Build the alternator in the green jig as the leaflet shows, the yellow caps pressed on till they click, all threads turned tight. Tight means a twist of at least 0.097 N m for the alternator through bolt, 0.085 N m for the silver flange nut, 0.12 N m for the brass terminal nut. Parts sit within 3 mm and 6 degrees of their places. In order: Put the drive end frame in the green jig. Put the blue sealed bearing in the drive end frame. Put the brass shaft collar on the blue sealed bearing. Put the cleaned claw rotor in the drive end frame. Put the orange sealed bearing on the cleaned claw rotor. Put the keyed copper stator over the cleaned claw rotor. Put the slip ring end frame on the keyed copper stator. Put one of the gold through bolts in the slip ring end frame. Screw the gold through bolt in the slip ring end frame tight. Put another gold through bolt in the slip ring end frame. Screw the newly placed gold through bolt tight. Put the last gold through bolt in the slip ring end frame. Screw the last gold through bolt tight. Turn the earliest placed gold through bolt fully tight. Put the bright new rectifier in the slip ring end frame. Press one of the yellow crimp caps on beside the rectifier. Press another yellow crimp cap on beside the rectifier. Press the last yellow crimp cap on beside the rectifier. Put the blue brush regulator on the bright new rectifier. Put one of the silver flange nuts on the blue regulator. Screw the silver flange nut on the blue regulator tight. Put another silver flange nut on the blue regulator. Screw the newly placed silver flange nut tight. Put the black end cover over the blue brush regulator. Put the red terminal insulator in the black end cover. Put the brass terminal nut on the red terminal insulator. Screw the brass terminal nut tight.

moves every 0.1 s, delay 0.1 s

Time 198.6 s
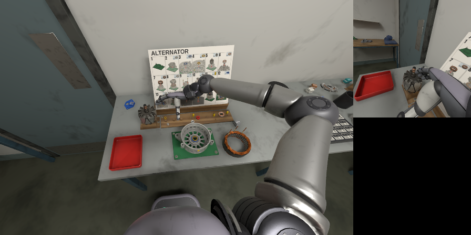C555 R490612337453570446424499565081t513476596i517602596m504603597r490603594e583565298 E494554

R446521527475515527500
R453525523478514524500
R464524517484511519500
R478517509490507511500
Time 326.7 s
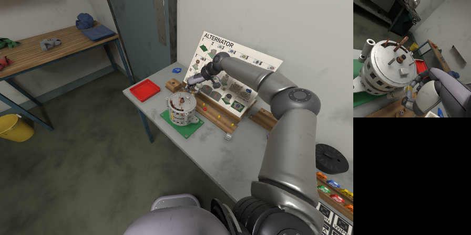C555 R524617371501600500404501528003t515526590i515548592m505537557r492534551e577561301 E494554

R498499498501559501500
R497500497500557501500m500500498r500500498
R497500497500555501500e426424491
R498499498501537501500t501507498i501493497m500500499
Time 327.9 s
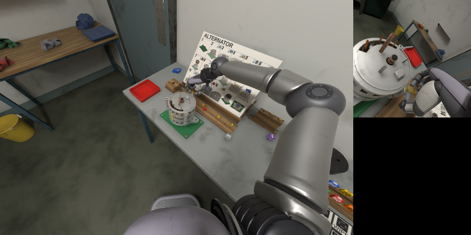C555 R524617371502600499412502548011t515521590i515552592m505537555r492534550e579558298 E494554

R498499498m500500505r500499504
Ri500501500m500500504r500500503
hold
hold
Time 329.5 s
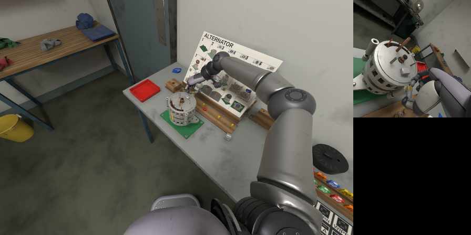C555 R524617371500600500401500515003t515527590i518548591m505537560r492534553e575563302 E494554

R499498498501557500500r500500498
R499499499501560500500t502513494m500500497r500500498
R498499498501558501500
R497500497501556501500m500500498r500500498e447427490
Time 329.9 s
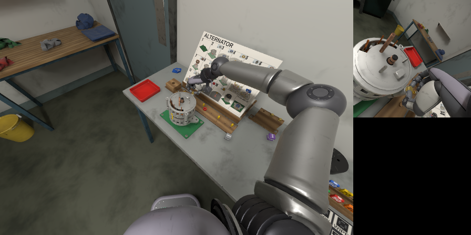C555 R524617371502600500422502562003t514527590i515548592m505537557r492534550e580554297 E494554

R498500497501553501500t502511495i502489494m500500498
R498499498500527501500t502505498i501495498m500500499r500500499
R498499499500493500500t501499500i499500500m500500501r500500501
R499498500500463500500t502497500i498502500
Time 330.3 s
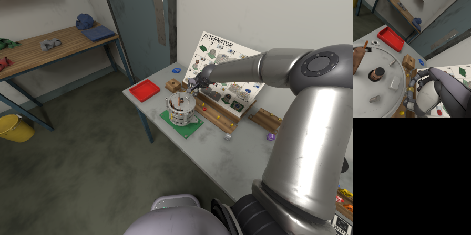C555 R524617370501600500467501594002t512527590i518548592m505537554r492534549e563533294 E494554

R503498501500448500500t501496500i499505500
R505498502500443500500t500495500i499505500
R503498501500438500500i499504500
R500498500500434500500t501502500i500498500m500500507r500500506
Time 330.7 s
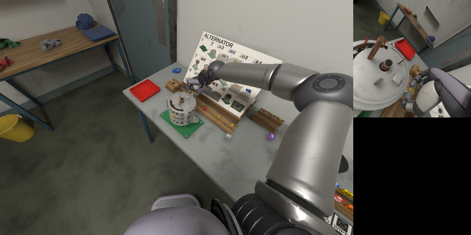C555 R523617370501600499429501570008t514523590i515551592m505537555r492534550e578551296 E494554

R498498499501446502500t501504501i501495500
hold
R499499498t500504500i500495500
R500499498500496500500t500499500
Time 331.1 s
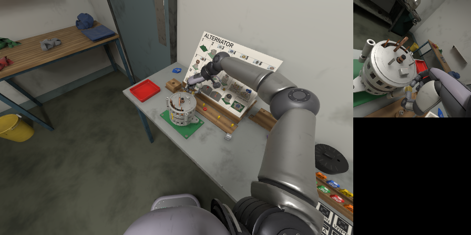C555 R524617371500600500401500517005t515525591i516548592m505536562r492534555e575563302 E494554

R499499498t500503498i500496498m500500499r500500499
Rt501508496i502491494m500500497r500500497
Rt502513493i503488491
R500499499500502500500t501512494m500500497
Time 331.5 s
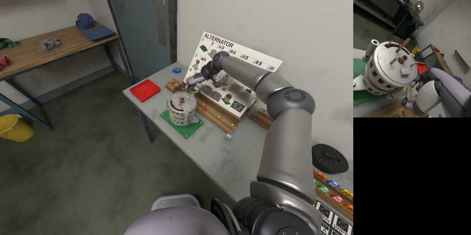C555 R524617371500600500401500513004t515526590i515547592m505537561r492534555e575563302 E494554

R500499499501518499500t501513494i503487492m500500497r500500498
R500499499501540499500r500500498
R500499499501556499500m500500497r500500498e521466478
R499500498501561501500r500500498
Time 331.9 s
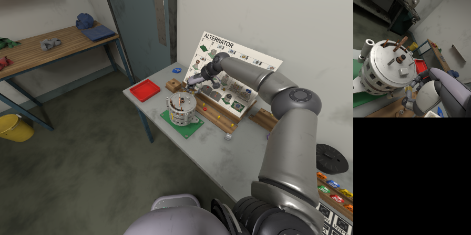C555 R524617371501600500404501529003t515526590i515547592m506537557r492534552e577561300 E494554

R498500498501560501500
R498500497501558501500m500500498r500500498
R498500497500556501500t502512495i503488493m500500498
R499500498500532501500t501505498i501494497m500500499
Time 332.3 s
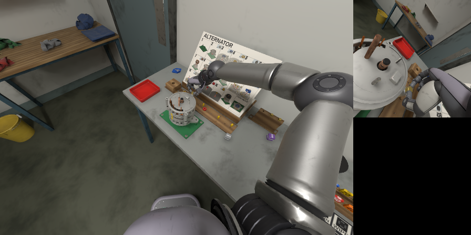C555 R524617371501600500443501582003t513526590i515547592m506537555r492534550e575544295 E494554

R498500498500498500500t501499500i500500499m500500501r500500501
R498499499500467500500t502498500i500502500
R501499500500450500500t502497500i500503500
R504498501501444500500t500496500i499505500
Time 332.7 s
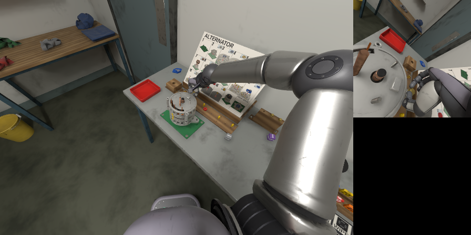C555 R524617370501600499455501589004t514525590i515548592m506537555r492534550e571539295 E494554

R503498501500439500500t499496500
R500498500500434500500t500500501m500500504r500500503
R498498499500443501500t501505500i501495500m500500507r500500506
R497499498501463502500t501505500i501495500
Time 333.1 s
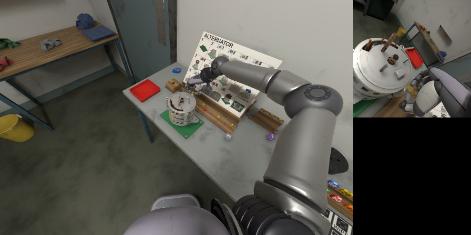C555 R524617371502600499410502544011t514521590i515552592m506537556r492534550e579559299 E494554

R498499498t501505500i501495500
Rt500499500i500495500
Rt500502498i500497498
Rt500507496i501493495m500500498r500500498
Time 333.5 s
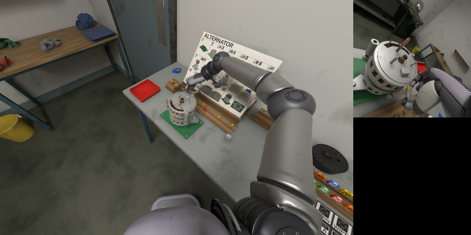C555 R524617371500600500401500514005t515525591i515548593m506537562r492534556e575564302 E494554

Rt501512494i502489492m500500497
R500498499500500500500t501512495r500500497
R500498499500514500500t501513494i502487492m500500497
R500499498500536499500m500500497r500500498e520484485
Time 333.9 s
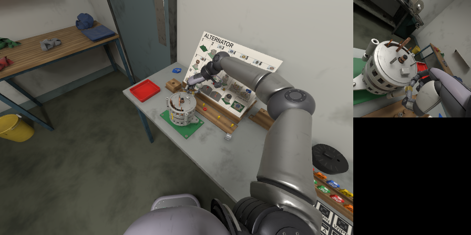C555 R524617371500600500401500514003t515526590i518547592m506537560r492534554e575564302 E494554

R500499498501554499500t502513494r500500498
R500499499501561500500m500500497r500500498
R499499499501560501500
R497500498501557502500m500500498r499500498
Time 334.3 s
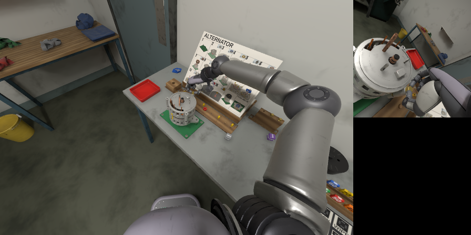C555 R524617371502600500418502557003t514526590i516547592m506537556r492534551e580556297 E494554

R497500497501555501500m500500498r499500498e430425491
R499499498501539500500t502507497i501492496m500500499r500500499
R498499498500506500500t501501500i500499500m500500501r501500501
R498499499500474499500t501498500i500501500
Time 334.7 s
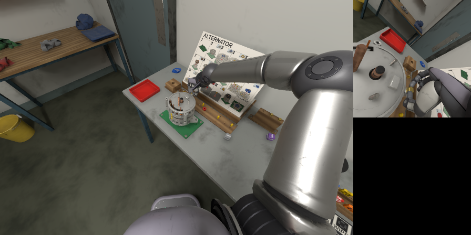C555 R523617371500600500464501593003t512526590i516547592m506537554r491534549e564535294 E494554

R500499500500453500500t501497500i499503500
R505499502500444500500t500496500i499505500
R504498502500440500500t500496500i500505500
R501498500500435500500t500497500
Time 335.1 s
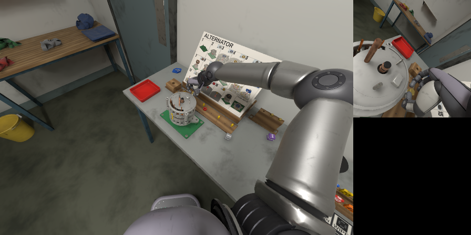C555 R523618371501600499433502575007t513523590i516550592m506537555r492534551e577548296 E494554

R499498499500440501500t501500500i500495500m500500507r499500505
R498499498501458502500t501500500i500495500
Ri500495499
Ri500494499
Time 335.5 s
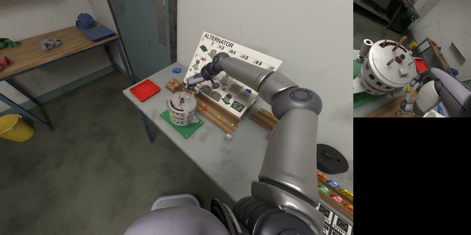C555 R524617371501600500402501520008t514521590i516549592m506536560r492534554e576563302 E494554

Rt500503499i500497498
Rt501508498i501493496m500500498r500500498
R500499499t501512496i502490493m500500497
Rt501511496i502489493r500500498
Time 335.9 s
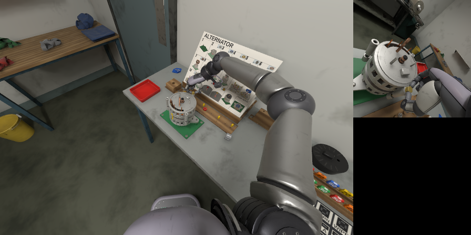C555 R524617371500600500401500513005t514524590i515547592m506537562r491534555e575564302 E494554

R500499499500510500500t501512495i502487492m500500497r500500498
R500499499500532499500i500486492m500500497r500500498
R500499499500551499500r500500498e522472479
R500499499501560500500i502486491m500500497r500500498
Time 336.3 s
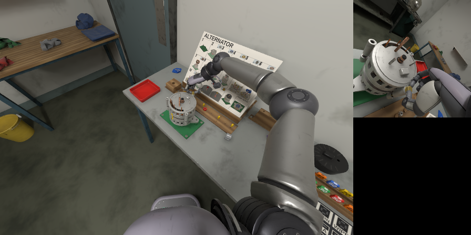C555 R524617371501600500403501523003t514526590i517547592m506537558r491534552e577562301 E494554

R499500498501561501500r500500498
R498501497501558501500
R497501497500556501500m500500498r500501498e434425490
R499500498501544501500t502508497i502491495r500500499
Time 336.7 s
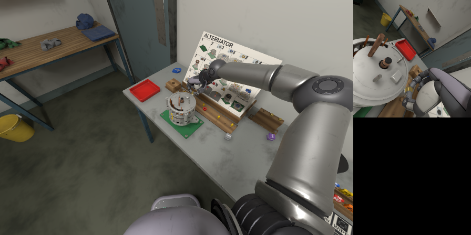C555 R524617371501600500438501578003t513526590i515547592m506537555r491534550e576547296 E494554

R498500498500513500500t502502499i501498499m500500501r500500501
R498500498500480500500t502499500i500501500m500500501
R499500499500455500500t501497500i499503500
R505498502500445500500t500495500i499505500
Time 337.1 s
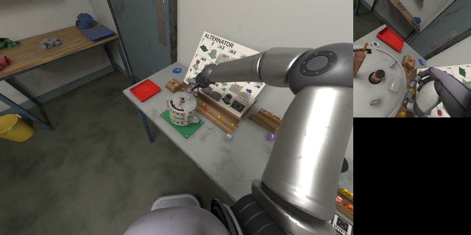C555 R524617370501600499460501592003t514526590i516547592m506537555r491534550e568536295 E494554

R505498502501441500500t500494501i499507500m500500501
R502497501500436500500t500496500i499506499m500500504r500499502
R499498499500438501500t500501500m500500505r500499504
R498499498500454502500t501504500m500500505
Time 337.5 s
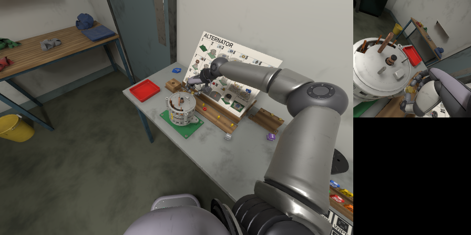C555 R524617371502600499414502551013t514520591i515553592m506537556r491534551e579557298 E494554

Rm500500504r500500503
R499499498
hold
hold
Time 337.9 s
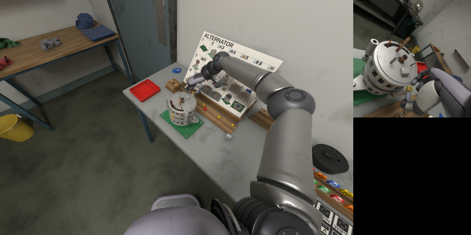C555 R524617371500600499401500514010t515524591i514555592m506537562r491534555e575563302 E494554

R499499499501499499500
R499499499t500503500i501496500
Ri501495500
Rt500503500
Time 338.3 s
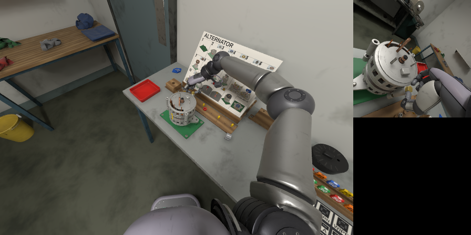C555 R524617371500600500401500513009t515524591i515555592m506537562r491534555e574563302 E494554

Rt500498500i500495500
Ri500495500
Ri500495500
Rt500502499i500498499
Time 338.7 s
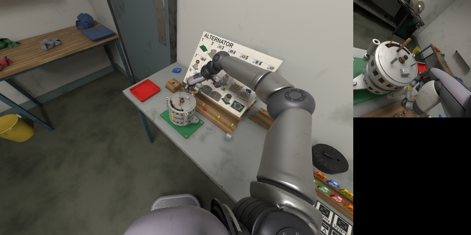C555 R524617371501600500401501513006t515524591i515549592m506537562r491534555e574563302 E494554

Rt500508497i501495496m500500498r500500498
Rt501513494i502491493m500500497
Rt501512494i502489493r500500497
R499499499501503500500t502513495i503488493m500500497
R499499499501522500500i502487493m500500497r500500498
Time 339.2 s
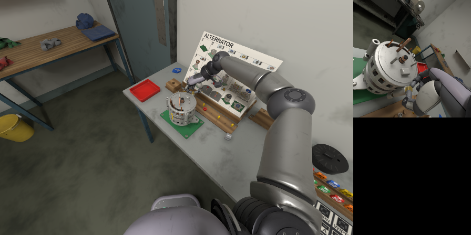C555 R524617371501600500401501513003t515526590i516548591m506537560r491534553e575563302 E494554

R500499498501544500500t501512494r500500498e523478482
R499499499501558501500m500500497r500500498
R499500498501562501500
R497500497501560502500m500500498r500501498
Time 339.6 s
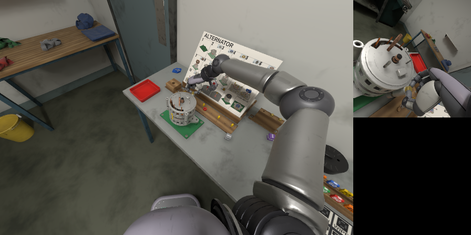C555 R525617371502600501412501547003t515526590i516547592m506537556r491534551e580558298 E494554

R497501497500558502500t502513494m500500498r500501498
R498500497500553501500t502511496i501490494
R498499498500526500500t502504499i500496498m500501500r500499500
R498499498500492499500t502499500i500501500m500500501r500499502
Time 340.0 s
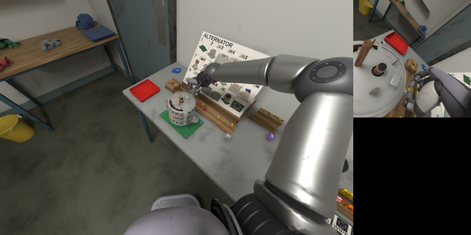C555 R523617371500600500458500591003t512526590i516547592m506537554r491535549e567537294 E494554

R498499499500463500500t502498500i501502500
R503499501500449500500t501496500i501504500r500500501
R505498502501443500500t500495500i500505500
R503498501501438500500
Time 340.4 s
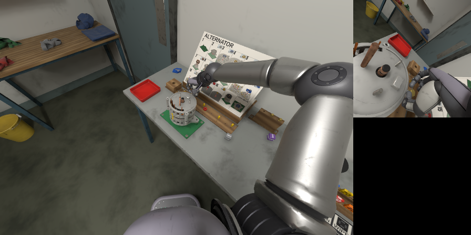C555 R523617370501600499440501580006t514524590i517549592m506537555r491534550e576545296 E494554

R499498499500434500500t501503500i499498500m499500508r500500505
R498498498500447501500i499495500
R498499498500467502500
Rt500504500i500495500m500500502
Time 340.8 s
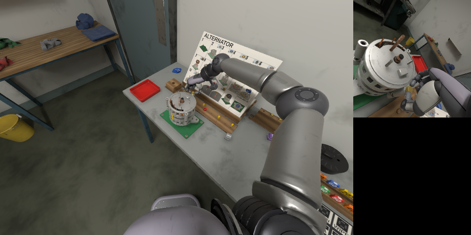C555 R524617371502600500403501525007t515524591i516550592m505536560r491533554e577562301 E494554

Rt500500499i500499499
Rt500505497i501494496m500500499r500500499
R499499499t501510495i502490493m500500497r500500497
Rt501512494i502488492
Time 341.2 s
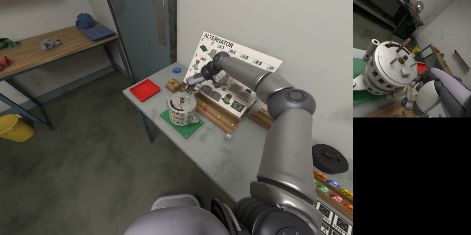C555 R524617371500600500401500513004t515525590i515547592m505536562r491534555e575563302 E494554

R500498499501501500500t501511495m500500497
R500499499501518499500t501512494i502487492m500500497r500500498
R500499499501540499500t501512495r500500498e522481483
R500499499500556500500m500500497r500500498
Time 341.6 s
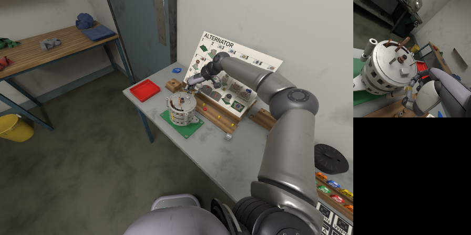C555 R524617371501600501402501522003t515526590i517547592m505537558r491534552e576563301 E494554

R499499498501560501500
R498499498501558502500m500500497r500501498
R497500497501555501500
R497500497500553501500e427427491
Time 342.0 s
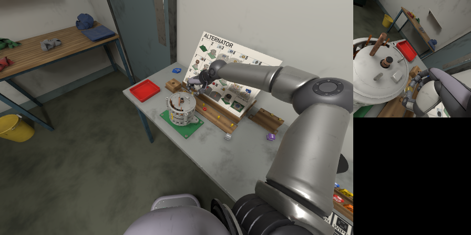C555 R524617371501600501435500576003t514526590i517547592m505537555r491534549e579551296 E494554

R498499498500537501500t502507497i501492496
R498499499500506500500t501500500i500499500m500500501r500499501
R498499499500475500500t502498500i500501500
R500499500500454499500t502497500i500503500
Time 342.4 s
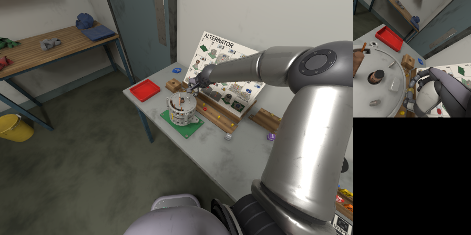C555 R524617370500600500463500593003t513526590i517546592m505537555r491534549e564533294 E494554

R505499502501446499500t500495500i499506500
R504498502501441500500
R501498500500436500500
R499498499500439501500t501505500i499495500m500500507r500500506
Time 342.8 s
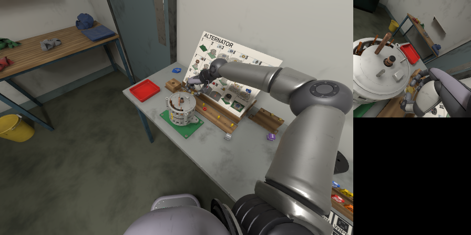C555 R524617371502600500418501557010t514521590i516552592m505537555r491534550e579553297 E494554

R498498498500456502500t501505500i500495500
Ri500495500
R499499498t501500500i500495500
Rt500502499i500496498
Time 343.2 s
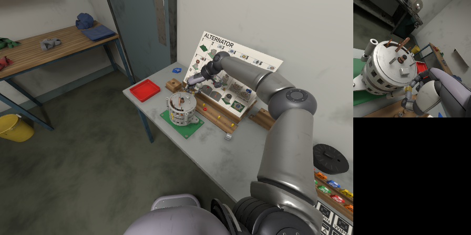C555 R524617371500600500401500514005t515525590i516548592m505536562r491534555e575563302 E494554

Rt501508497i502492495m500500498r500500498
Rt501513494i503488491m500500497
Rr500500497
R500499499501508499500t501513494i502487492m500500497
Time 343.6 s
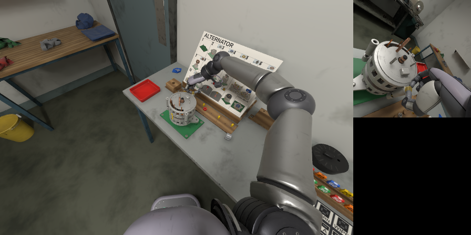C555 R524617371500600500401500513003t515526590i516547592m505537560r491534554e575563302 E494554

R500499499501529499500r500500498
R500499499501549499500m500500497r500500498e523473480
R500499499501560500500r500500498
R499500498501561501500
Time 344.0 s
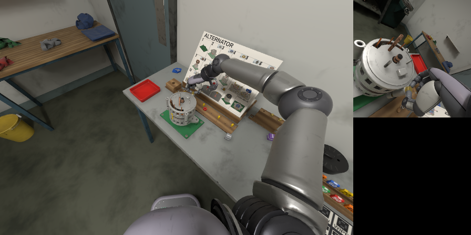C555 R524617371502600501410502545003t514526590i516547592m505537557r491534551e579560300 E494554

R497500498501558502500m500500498r500500498
R497500497501556502500e438427490
R498500497501547502500t502509496i502490494
R498500498500517500500t502503499i501497499m500500501r500500501
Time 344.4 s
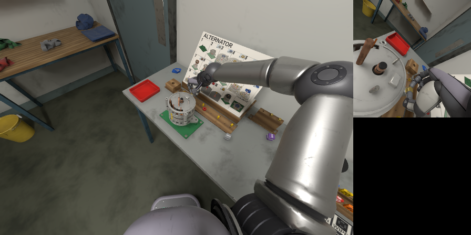C555 R523617371501600500455500589003t512526590i515547592m505537555r491534549e572541295 E494554

R498499498500485500500t502499500i500501500
R499499499500459499500t502497500i500502500
R504498502500447500500t500496500i499504500
R504498502500442500500t499495500i499505500
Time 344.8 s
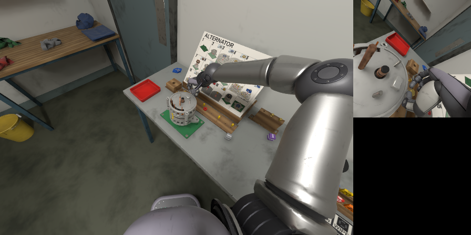C555 R523617370501600500444501583005t514524590i516548592m505537556r491534550e572540295 E494554

R502498501500437500500t500496500
R499498499500436500500t501504500i501494499m500500507r500500505
R498499498501451501500i501494499
R498499498501471502500t501504500
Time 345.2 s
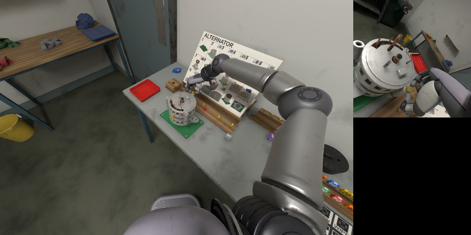C555 R524617371502600500405502530007t514522590i515549592m505536559r491534553e578560300 E494554

Rt501504500i500501500
Rt500503499i500496498m500500499
Rt501507497i502491495m500500497r500500498
R499499499500503499500t501510494i503486491
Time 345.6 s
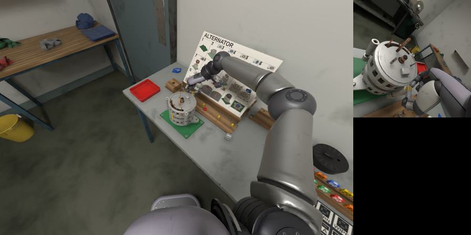C555 R524617371500600501401500513004t514526591i515548592m505536562r491534555e575563302 E494554

R499499499500522499500i503487492m500500497r500500497
R500499499500544499500t501512494i502486492m500500497e522477481
R500499499501558500500r500500498
R499499498501561501500m500500497r500500498
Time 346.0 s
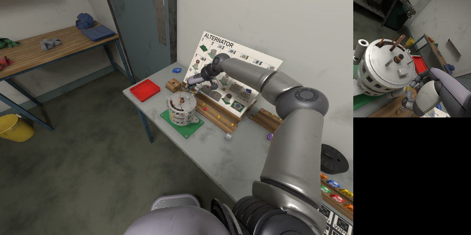C555 R524617371502600500408502540003t515526590i515547592m505537558r491534552e578561300 E494554

R498500498501559502500t501513494r500500498
R497501497501556502500e449428490
R498501497501553501500m500500498r500501498e419426490
R499499498501541500500
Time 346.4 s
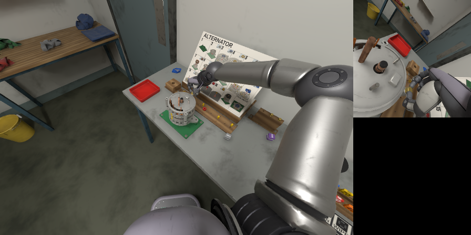C555 R523617371500600500451500587003t512526590i515547592m505537556r491534550e574544295 E494554

R500499499501526500500
Ri503486491m500501498r500501498
hold
hold
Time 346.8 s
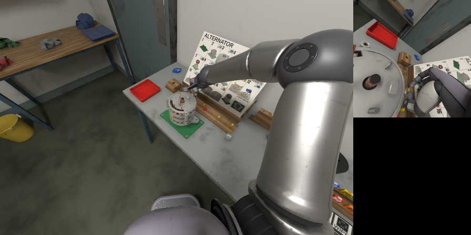C555 R525617371500600501478499598003t512526590i515547593m505537553r491535548e556529293 E494554

hold
Rt503508496i502490494
Rt500502499i500497499
Rt500499500i500501500
Rt500497500i500503500
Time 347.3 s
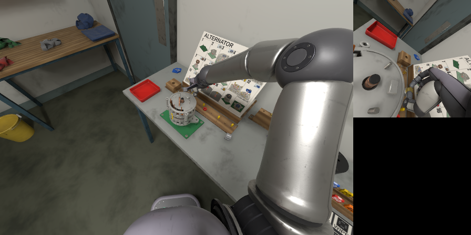C555 R525617371500600501479499598004t512526590i515547593m505538553r491536547e555529293 E494554

R499499499t500496500i500504500
Rt500495500i500506499m500500501r500500501
Rt501498500i499506499m500499505r500499504
Rt502502500r500498505
